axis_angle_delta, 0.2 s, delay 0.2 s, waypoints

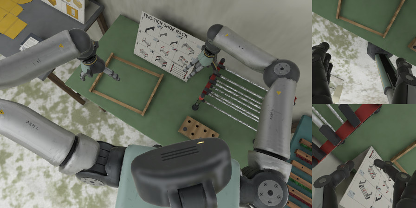R 625 -109 270, 0 -1 -100, -53 85 0, 38, tips 0 -28 145, 23 102 129, 0 27 146, -23 102 130. L 430 363 443, -1 0 -100, 0 -100 0, 126, tips 0 76 145, 23 -74 147, 0 -74 147, -23 -74 147. Base. Camera 95 61 1260, 28 5 -96, 14 -99 -1

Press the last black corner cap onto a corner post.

right position: -7.5 4.8 -4.8; rotation: 0.04 0.04 1.00 9.3; gripper: 3.8; thumb: 0.0 -0.1 0.0; index: 0.0 0.0 0.0; middle: 0.0 0.0 0.0; ring: 0.0 0.0 0.0
left position: 0.0 -0.1 0.0; rotation: -0.49 -0.87 0.01 0.3
base: 0.0 0.0 0.0
